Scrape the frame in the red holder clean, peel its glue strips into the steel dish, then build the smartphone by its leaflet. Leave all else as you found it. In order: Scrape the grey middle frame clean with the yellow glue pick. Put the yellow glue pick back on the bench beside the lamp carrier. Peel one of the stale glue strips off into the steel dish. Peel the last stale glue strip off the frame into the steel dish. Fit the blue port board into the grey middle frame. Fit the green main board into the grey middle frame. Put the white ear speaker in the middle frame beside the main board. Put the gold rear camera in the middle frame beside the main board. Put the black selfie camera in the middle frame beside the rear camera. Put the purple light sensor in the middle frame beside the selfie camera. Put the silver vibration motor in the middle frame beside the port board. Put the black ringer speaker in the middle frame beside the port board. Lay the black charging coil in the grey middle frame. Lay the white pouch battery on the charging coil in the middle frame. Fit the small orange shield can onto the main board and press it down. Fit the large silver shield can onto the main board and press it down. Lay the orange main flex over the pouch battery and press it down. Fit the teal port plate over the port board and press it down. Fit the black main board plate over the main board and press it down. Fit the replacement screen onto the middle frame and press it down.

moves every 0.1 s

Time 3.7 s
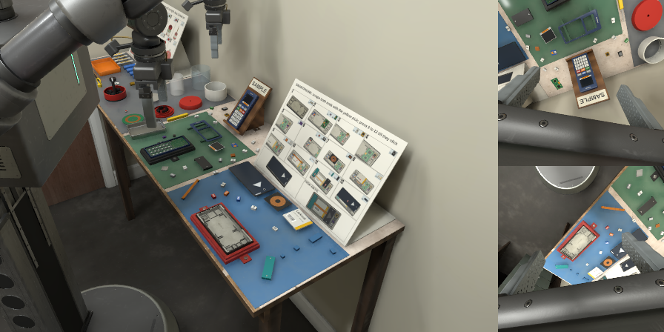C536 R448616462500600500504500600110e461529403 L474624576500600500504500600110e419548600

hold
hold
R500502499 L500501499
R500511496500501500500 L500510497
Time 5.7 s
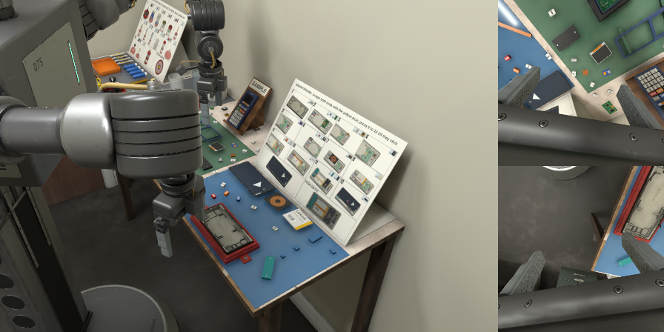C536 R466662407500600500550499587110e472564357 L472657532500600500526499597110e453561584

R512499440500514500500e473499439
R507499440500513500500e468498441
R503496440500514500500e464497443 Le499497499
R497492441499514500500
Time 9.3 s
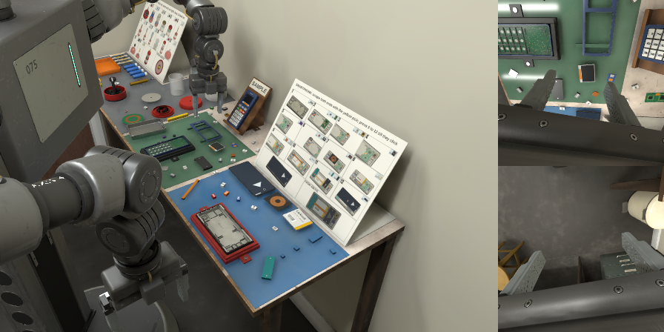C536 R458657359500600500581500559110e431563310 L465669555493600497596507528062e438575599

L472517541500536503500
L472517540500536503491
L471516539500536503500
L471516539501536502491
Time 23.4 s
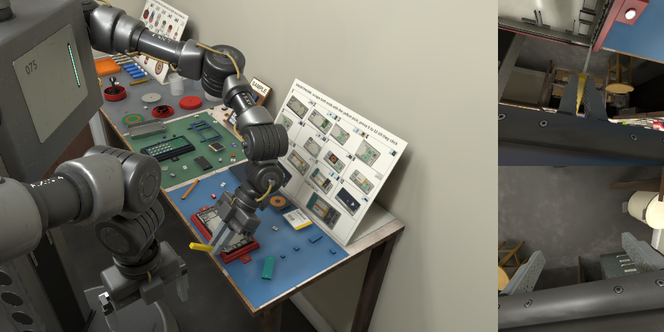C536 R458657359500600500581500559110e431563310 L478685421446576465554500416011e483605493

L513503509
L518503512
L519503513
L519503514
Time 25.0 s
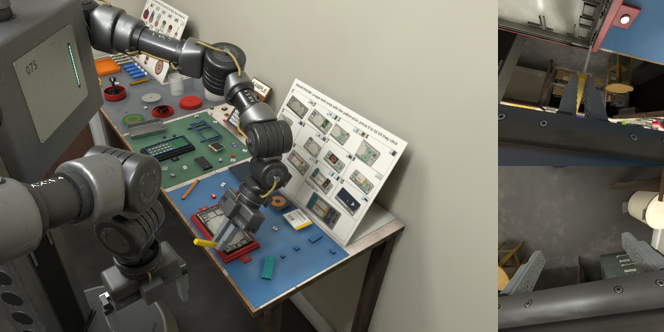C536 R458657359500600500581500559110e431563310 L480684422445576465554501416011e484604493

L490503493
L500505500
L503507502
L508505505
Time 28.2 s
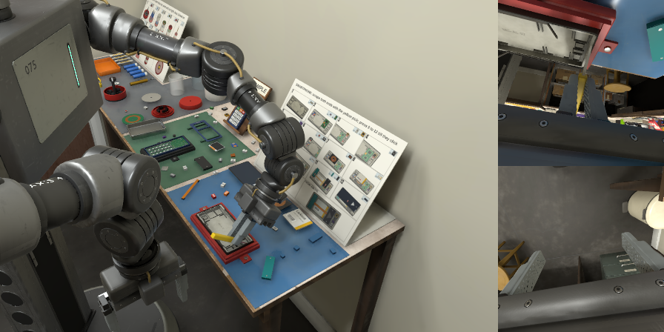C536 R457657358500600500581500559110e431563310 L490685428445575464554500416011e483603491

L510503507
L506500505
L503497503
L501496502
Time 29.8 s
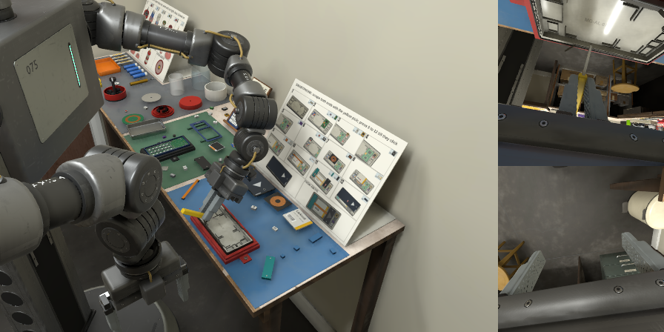C536 R458657359500600500581500559110e431563310 L468681445446576464555499416011e485607523

L458500527
L463502524
L476508516
L489514508
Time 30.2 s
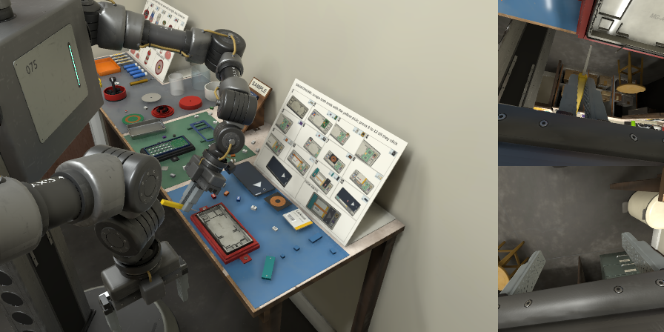C536 R458657359500600500581500559110e431563310 L456683453445576464554499416011e482610536

L498514502
L501511501
hold
hold
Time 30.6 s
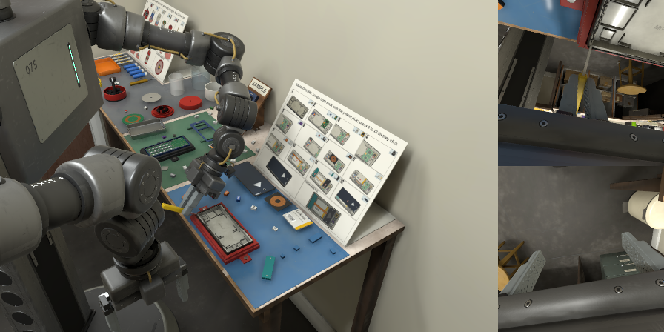C536 R458657358500600500581500559110e431563310 L456685454445576464554500416011e482612536

hold
hold
L507503505
L513503509
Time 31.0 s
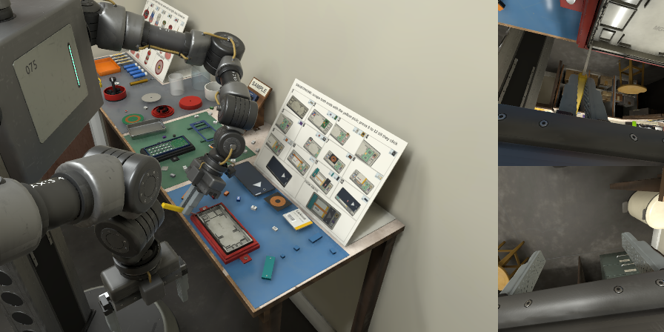C536 R458657358500600500581500559110e431563310 L457685454445575464554500416011e482612536

L518503513
L519503513
L519503513
L519503513
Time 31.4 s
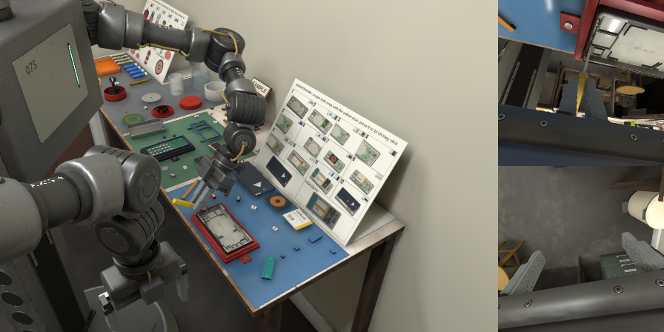C536 R458657359500600500581500559110e431563310 L464685459445575464554500416011e482610538

L519503513
L518503513
L514503510
L510503507
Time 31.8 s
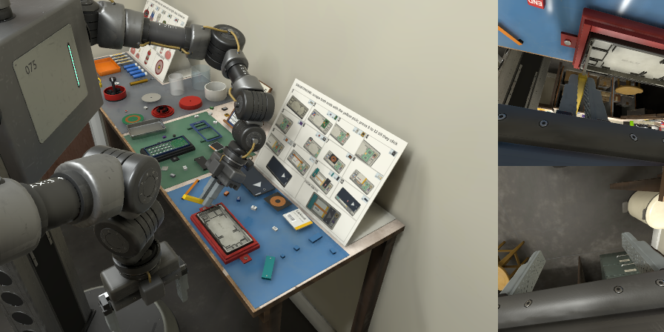C536 R458657358500600500581500559110e431563310 L469685462445575464554500416011e482608539

L506500504
L501497501
L488495493
L474495483
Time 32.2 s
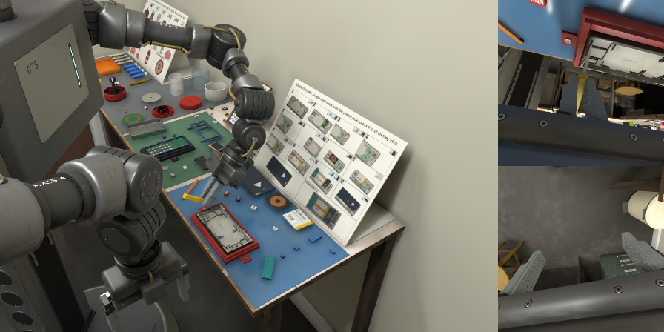C536 R458657359500600500581500559110e431563310 L469685462445576464554500416011e482607539

L464497477500500501500
L464499476
L476501484
L490504493
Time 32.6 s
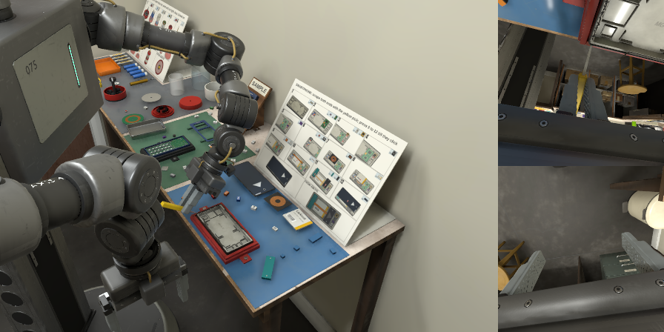C536 R458657358500600500581500559110e431563310 L456684454445575465554500416011e482612536

L500505500
L503506502
L507504505
L513503509
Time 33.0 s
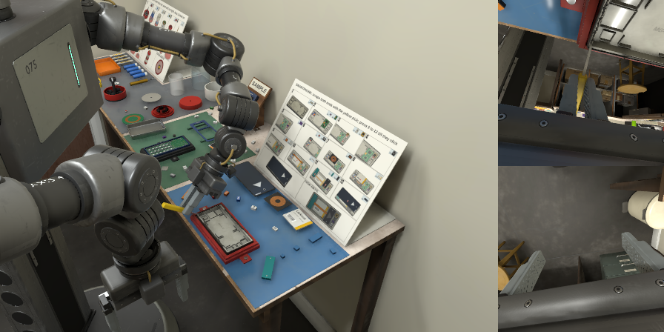C536 R458657359500600500581500559110e431563310 L457685454444575464554500416011e482613536

L518504512
L520504514
L519504514
L519504514
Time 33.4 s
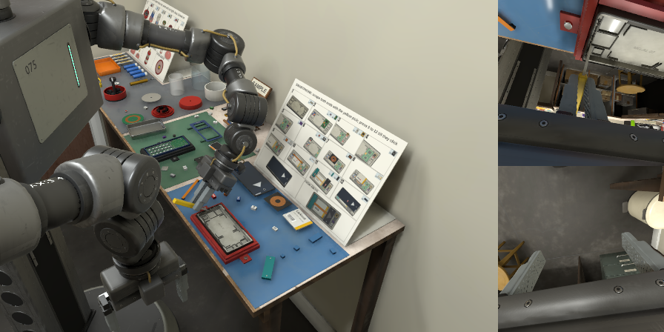C536 R457657358500600500581500559110e431563310 L464685458444575464554500416011e482610537

L518504513e502490503
L518504513e502491502
L515504511
L511503509
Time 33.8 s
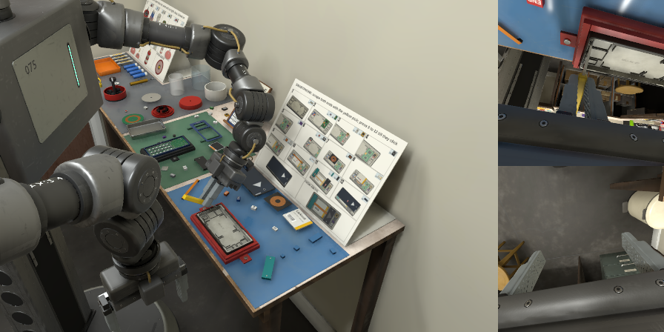C536 R457657358500600500581500559110e431563310 L469685462444575464554500416011e483607538

L506500505
L501497502
L488495493
L474495483
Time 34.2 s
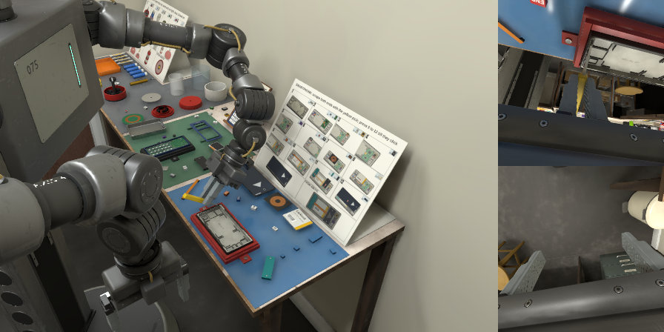C536 R458657359500600500581500559110e431563310 L468684461445575464554500416011e483607539

L464497476
L463500476499500500500
L476502484
L490504494
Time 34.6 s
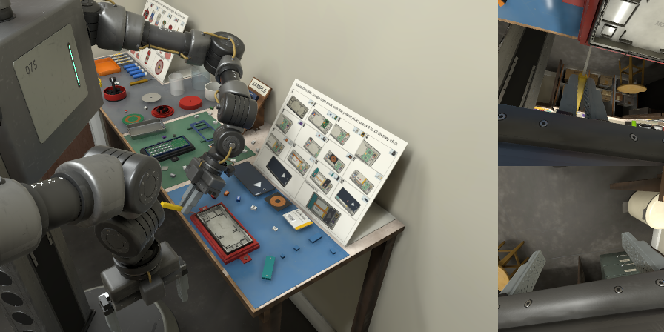C536 R458657358500600500581500559110e431563310 L456684454445575464554500416011e482612536

L500505500
L502506502
hold
L500504501
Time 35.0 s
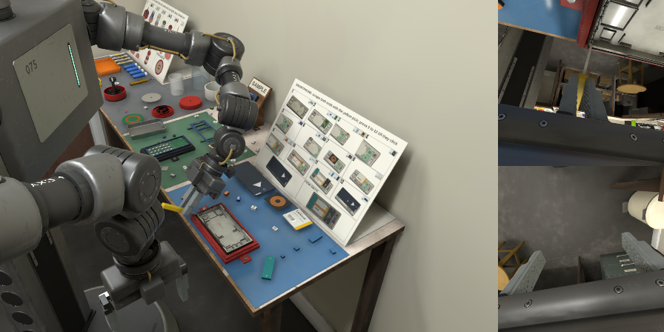C536 R458657359500600500581500559110e431562310 L456685454445575464555499416011e482612536

hold
hold
L507503505
L513502509
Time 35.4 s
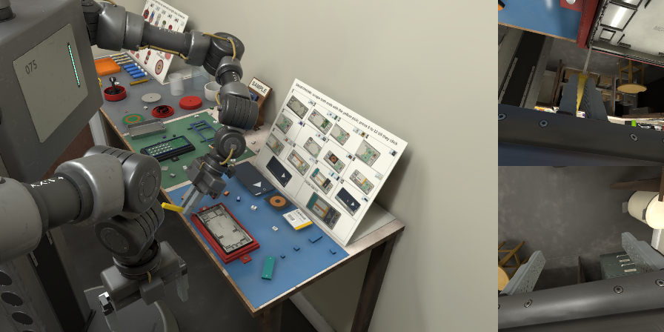C536 R458657359500600500581500559110e431563310 L457685454445575464554499416011e482612536

L518503513
L519503513
L519503514
L519503513
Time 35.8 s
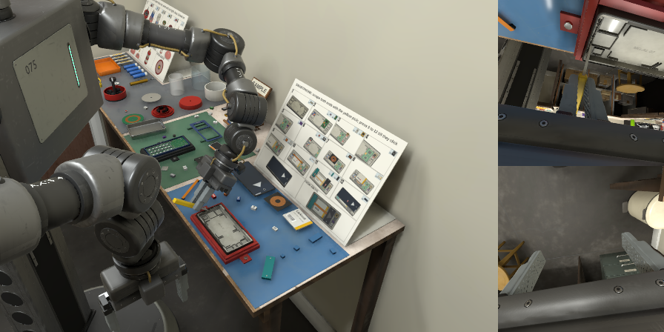C536 R457657359500600500581500559110e431563310 L464685459444575463554499416011e482610538

L518503513
L518503512
L515503510
L511502508
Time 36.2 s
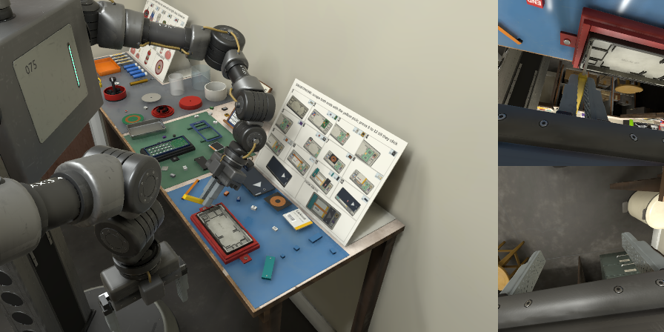C536 R458657358500600500581500559110e431563310 L469685462444575463554499416011e482608539

L506500505
L500497501
L487495492
L474495483
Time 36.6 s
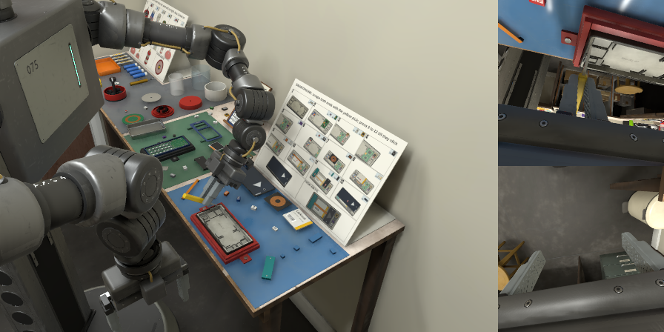C536 R458657359500600500581500559110e431563310 L469684462445575464555500416011e482608539

L464498477
L464499476
L475502484e500507492
L490503493
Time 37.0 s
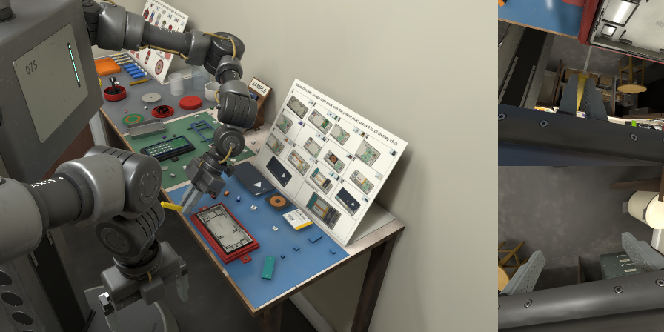C536 R458657358500600500581500559110e431563310 L456684454445575464554500416011e482612536

L500505500
L503505503
L508504506
L513502509
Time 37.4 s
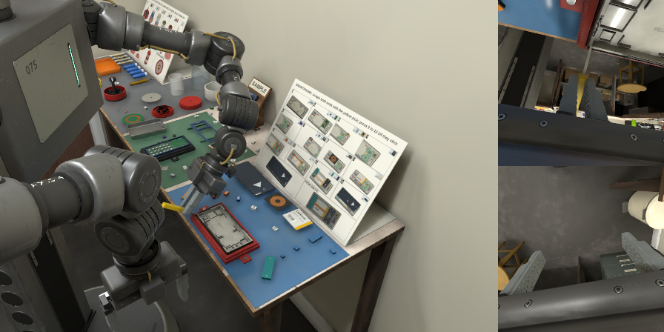C536 R458657359500600500581500559110e431563310 L457685454444575464554499416011e482612536

L518503512
L519503513
L519503513
L518503513
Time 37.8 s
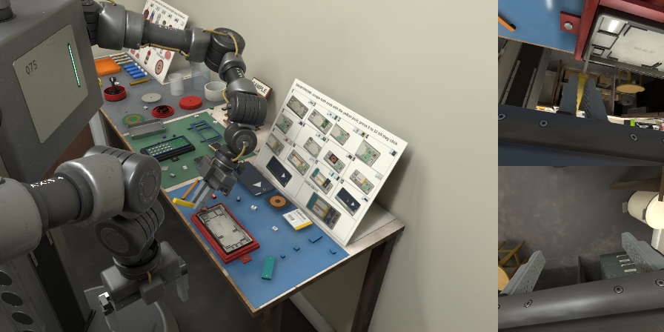C536 R458657359500600500581500559110e431563310 L464685459444575463554499416011e482610538

L518503513501500500500
L518503512
L515503510
L510502507
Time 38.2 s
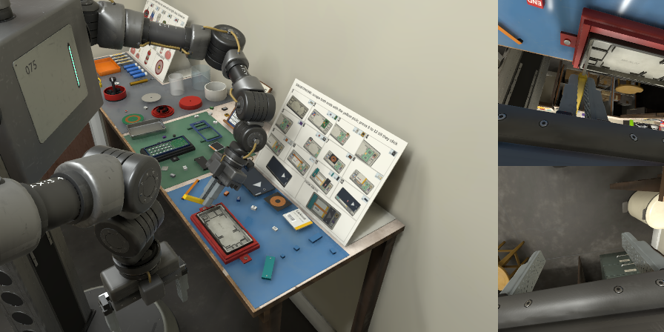C536 R458657358500600500581500559110e431563310 L469685462444574464554500416011e483608538

L505500505
L500497501
L488495492
L474495483
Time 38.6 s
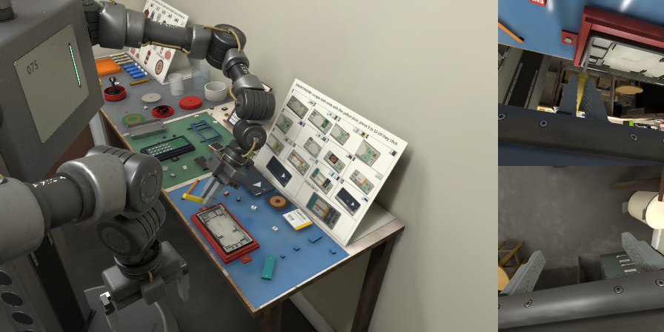C536 R458657359500600500581500559110e431563310 L468684461444575464554500416011e483607539

L464498477
L464500477
L476501484
L490503493
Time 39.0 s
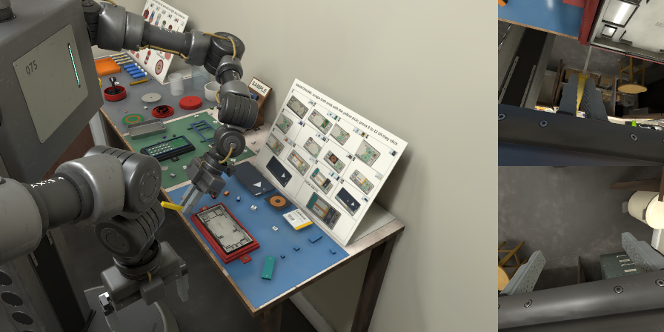C536 R458657358500600500581500559110e431563310 L456684454444575464554500416011e482612536

L500505500
L503506502
L507504505
L513503509
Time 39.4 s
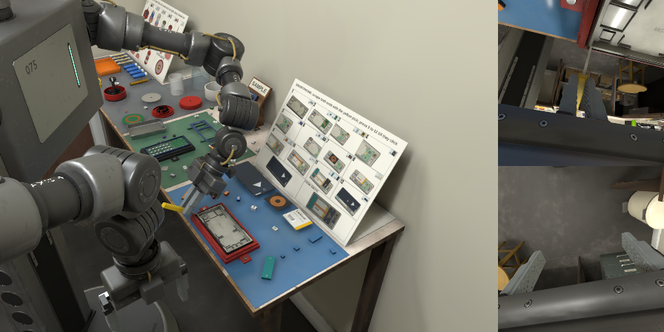C536 R457657359500600500581500559110e431563310 L457685454444575464554500416011e482613536

L518503512500500500500
L519503513
L519503514
L519503514
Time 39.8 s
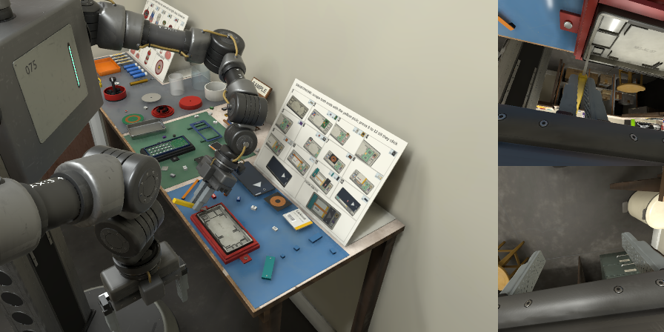C536 R458657358500600500581500559110e431563310 L464685458444574463554500416011e482610538

L519503514
L517503513
L514503510
L510503507
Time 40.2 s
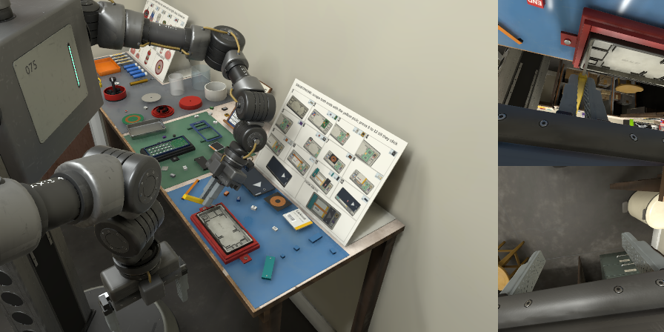C536 R458657359500600500581500559110e431563310 L469685462444574463554500416011e482608539

L506500505
L504497503
hold
hold
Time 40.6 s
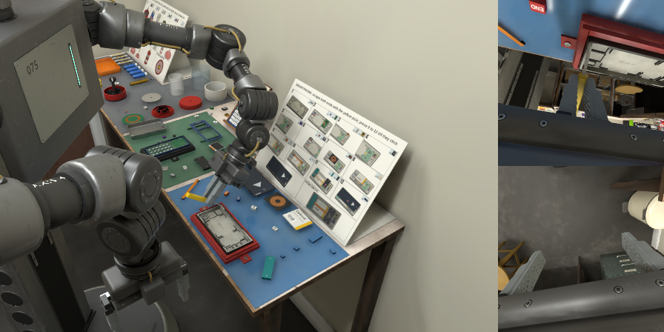C536 R458657359500600500581500559110e431563310 L471685463444574464554500416011e483607539

L499499500
hold
hold
L501489500
